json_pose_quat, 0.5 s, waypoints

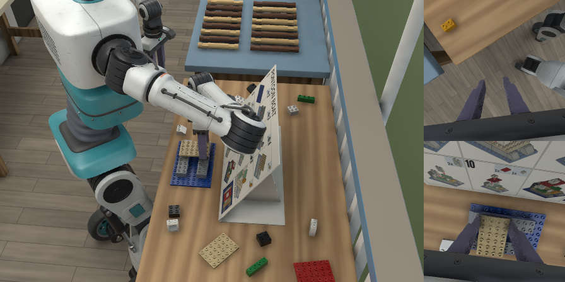R 268 -212 49, 1 0 -100, -60 -80 -1, 63. L 309 190 84, 0 0 -100, -87 -50 0, 39. Base. Camera -216 -1065 1067, 36 60 -71, 85 -53 -1
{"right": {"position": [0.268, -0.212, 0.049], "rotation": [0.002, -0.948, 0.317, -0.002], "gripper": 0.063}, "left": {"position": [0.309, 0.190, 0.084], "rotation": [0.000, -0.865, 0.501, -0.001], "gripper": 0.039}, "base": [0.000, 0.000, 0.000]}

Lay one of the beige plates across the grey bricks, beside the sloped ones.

{"right": {"position": [0.268, -0.211, 0.040], "gripper": 0.053}, "left": {"rotation": [0.001, -0.868, 0.497, 0.000]}}
